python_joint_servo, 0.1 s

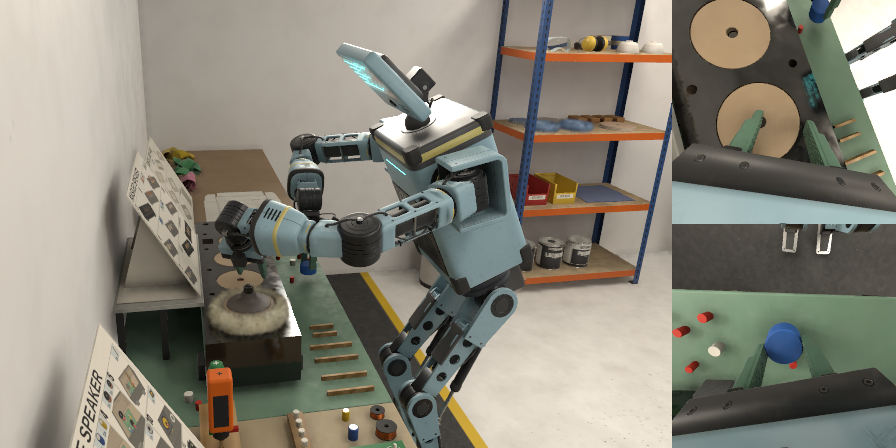R joints 105 38 -104 122 72 -77 71, 378 -140 57, 0 0 -100, -26 96 0, 48. L joints 101 26 -75 63 106 -89 96, 580 121 159, -25 -45 -86, -87 49 -1, 57. Torso joints 424. Base. Camera 731 1609 835, -23 -91 -34, -97 23 3
right.servo_j([1.832, 0.670, -1.823, 2.130, 1.261, -1.342, 1.246])
right.gripper.move(0.048)
left.servo_j([1.763, 0.446, -1.301, 1.098, 1.844, -1.550, 1.677])
left.gripper.move(0.057)
torso.move(0.424)
base.move(0.000, 0.000, 0.000)

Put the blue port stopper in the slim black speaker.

right.servo_j([1.841, 0.672, -1.814, 2.137, 1.276, -1.353, 1.247])
right.gripper.move(0.039)
